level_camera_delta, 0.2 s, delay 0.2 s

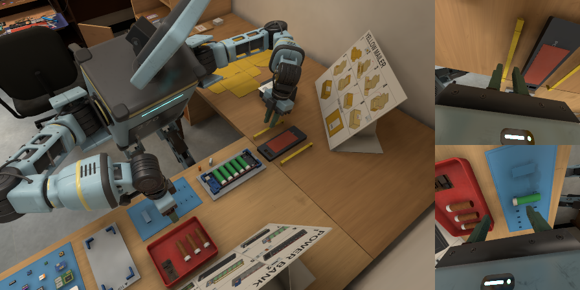R -178 737 372, 7 100 4, -58 1 81, 77. L 176 749 738, -21 97 -13, 57 1 -82, 22. Base. Camera 802, -3 77 64, 100 4 0

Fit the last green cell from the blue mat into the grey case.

R464522530495498508500 L500500500500500500500
